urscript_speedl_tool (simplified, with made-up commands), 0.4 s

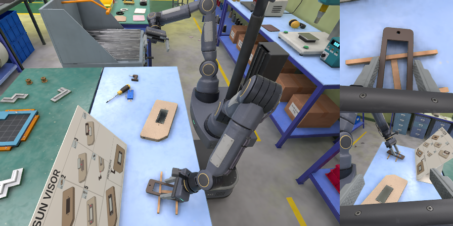R -51 444 956, 13 27 -95, -94 -28 -21, 110. L 12 755 334, -64 75 17, 25 0 97, 56. Camera 787, 3 70 72, 100 -4 0

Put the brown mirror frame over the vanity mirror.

right: speedl(in_tool([0.000, 0.000, 0.000, 0.00, 0.00, 0.00]), a=5)
right: rq_move(0)
left: speedl(in_tool([0.023, 0.007, -0.022, -0.04, 0.00, 0.04]), a=5)
left: rq_move(135)
